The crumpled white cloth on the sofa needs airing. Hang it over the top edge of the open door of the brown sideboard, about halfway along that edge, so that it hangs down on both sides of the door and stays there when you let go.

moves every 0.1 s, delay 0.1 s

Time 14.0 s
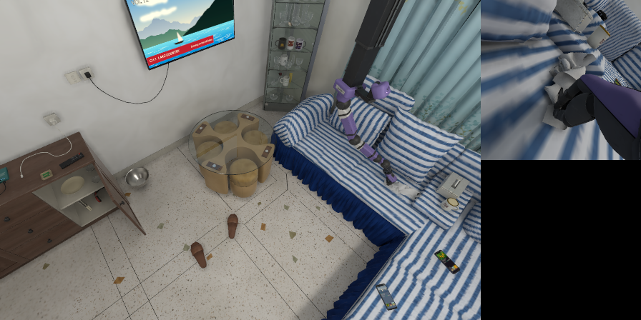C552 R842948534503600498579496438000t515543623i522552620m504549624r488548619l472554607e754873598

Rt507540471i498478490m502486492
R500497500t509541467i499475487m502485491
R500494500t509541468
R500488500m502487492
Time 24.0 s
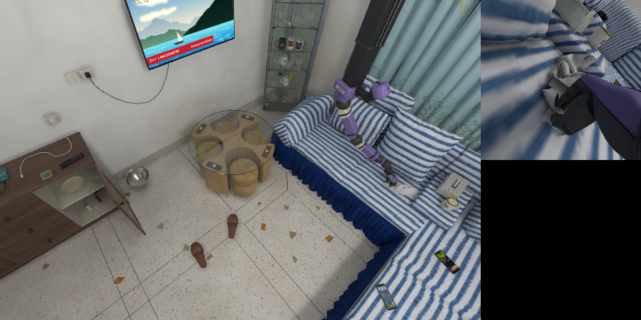C552 R844948532503600497579496439014t515532622i521559622m504563623r488559620l472562608e756871596

Rt500505500m500495500r500495500l500495500
Rt500505500m500494500r500495500l500495499
Rt500505500i500503501m500494500r500495500l500495499
Rt500505500m500494500r500495500l500495499
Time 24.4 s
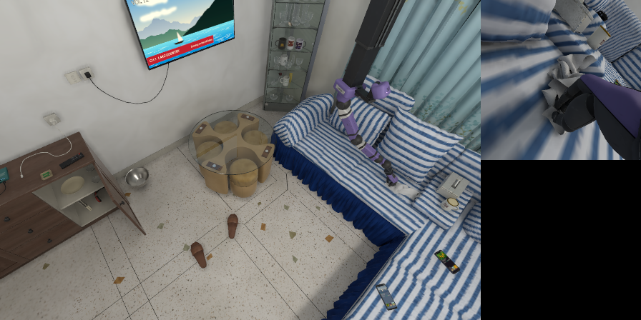C552 R844948532503600497579496439005t515537622i521556621m504558623r488552620l472555607e756871596

Rt500505500m500494500r500496500l500499500
Rt500506499i500497499m500493499l500498500
Rt500506499i500496499m500493499l500498499
Rt500507499
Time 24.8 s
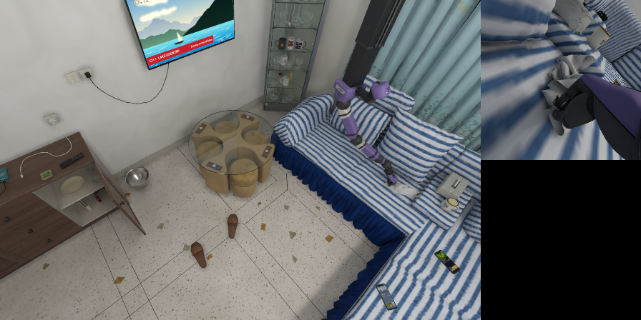C552 R844948532503600497579496439000t515541623i521558622m504552624r488548620l472552607e756871596

Rt500502499i500502500
hold
hold
Ri500502501
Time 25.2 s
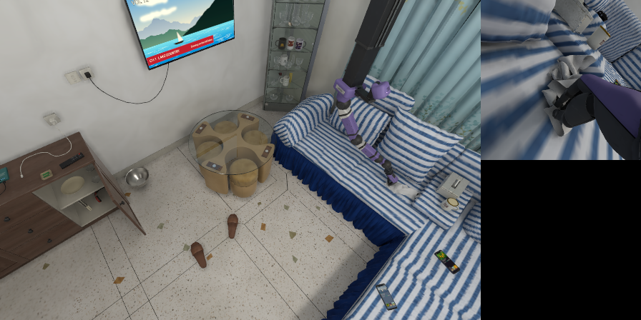C552 R844948532503600497579496439000t516541623i521559622m503550624r488548620l472550606e756871596

Rt501516493i500499500m501493497r500503500l500503501
R499500500t504532482i499489497m502488494
R499497500t507543468i499479492m502484491
R500491500i499479491m503485491
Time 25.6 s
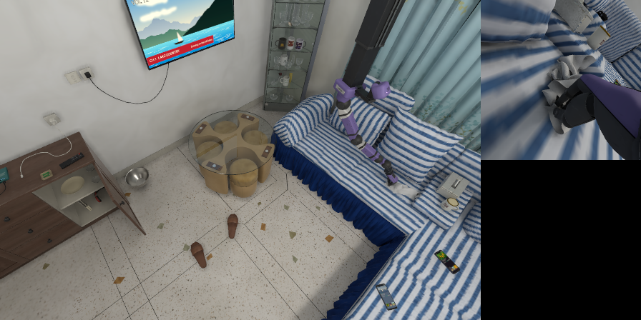C552 R844948532503600497579496439000t516548620i521561622m503546622r488550620l472553607e756871596

R501484500500500499500t507533473
R501477500t505521485i493481492m501494496r500497500l501497500
R500471500499500499500t504513492i494489495
R500466500t504513492i495487495
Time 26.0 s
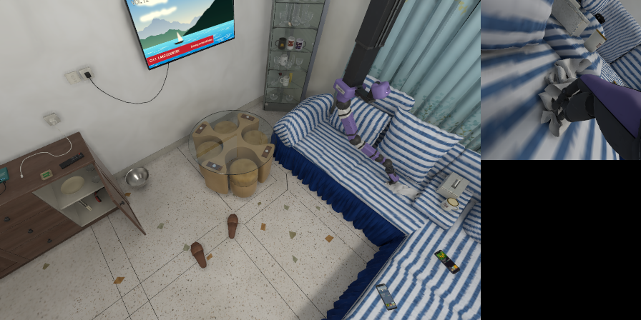C552 R844941532504600497579495439000t516570607i524551620m505539618r487549620l472552607e753874598

R500461500499500499500t506514489i497482492
R500458500499500498500t502488508i499498499m500506502r500503500l500501500
R499455500498500497500t502478512i500502501m499509503r500504500l500503501
R499453501497500497500t502483510i499499500m500507502
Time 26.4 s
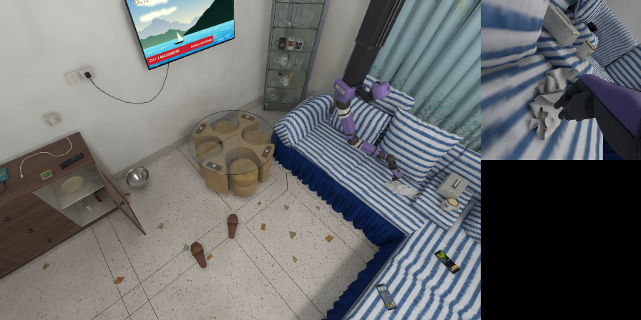C552 R844924532506600495579492439000t514571609i522555621m505542619r488549620l473551606e751876600

R499450502496500496500t504502498i498486494m500500499
R499447502496500494500t502493505i499491496m499503501
R498446502496500493500t500486510i500497498m498506503
R498446501495500493500t500487509i500498498m498506502
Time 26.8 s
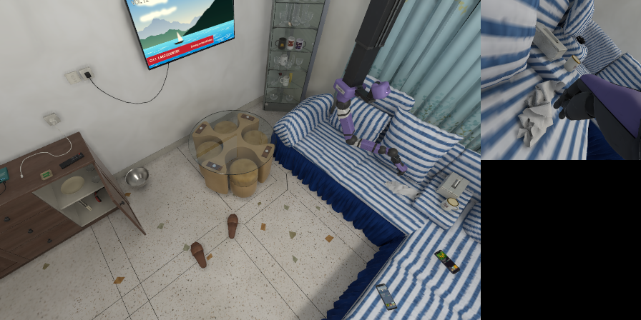C552 R844903533514598489577483439000t515571608i523553620m505541618r488552620l473553607e749878602

R499446502494500493500t498480512i500503499m498508503
R499445502494500492500t498477514i501505500m498508503
R498445502493500492500t497477514m498507503
R497446501493500491500i501505500
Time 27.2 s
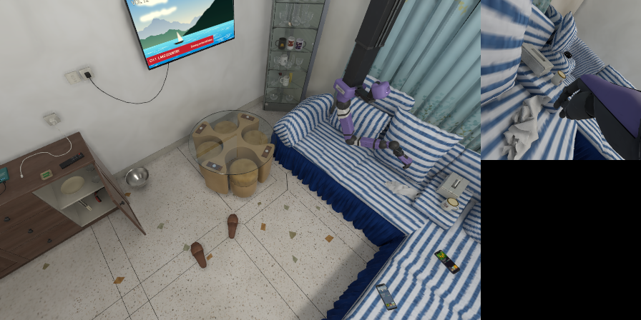C552 R843880533525595481575469441000t514570611i524554619m504545619r487552620l473553607e749878602

R498446503493500491500i501504500m498504502
R498446502492500490500i501503500
R499445502492500490500t497486506m498503501
R498446502492500490500i501503501
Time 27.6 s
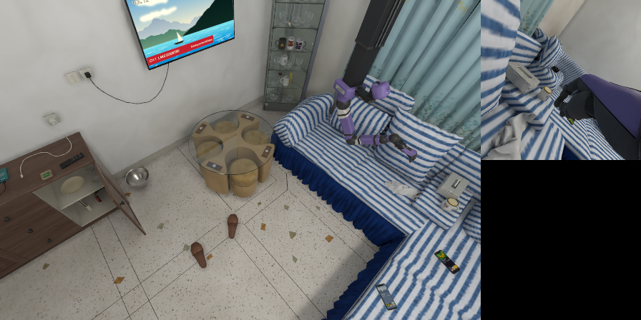C552 R843857534537588471569453446000t513561618i525557618m503548620r487552620l473553607e751876601

R498446502492500490500t497487505
R498446502493500490500
R498445502493500491500
R498446501493500491500i501502500
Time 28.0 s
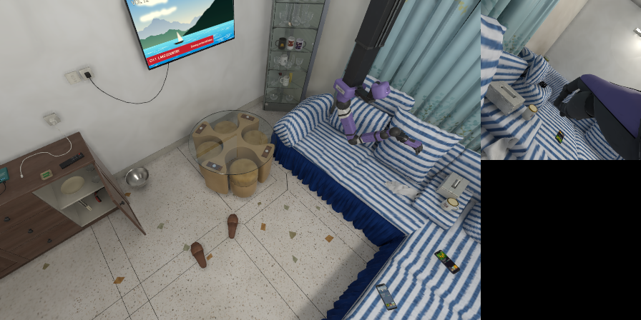C552 R842831534550577461561436452000t513559619i525557619m503548620r487552620l473553607e755873598

R499446502493500491500
R498447502493500491500
R499449502493500492500
R499460501494500493500
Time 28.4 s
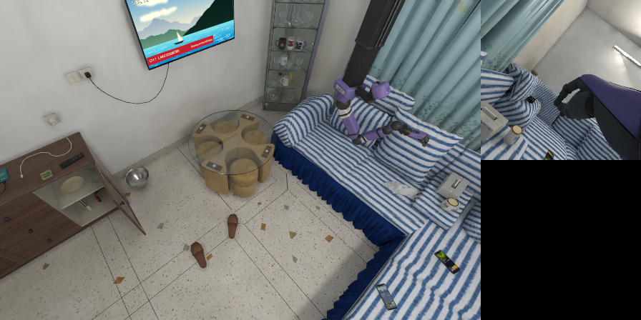C552 R842811535558567454553426458000t514559619i526558618m503548620r487552620l473553607e761867594

R499472501496500495500t497489504
R499486500
hold
hold
